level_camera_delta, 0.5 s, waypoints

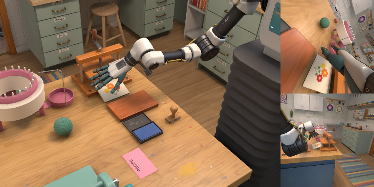R -94 880 1182, -20 94 29, -88 -4 -48, 49, tips 68 87 86, 34 146 93, 5 157 98, -23 148 94, -49 124 82. Camera 946, 2 62 79, 100 -2 0

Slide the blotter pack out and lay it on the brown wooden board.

R500504500503490498499t500500500i500500500m500500500r500500500l500500500
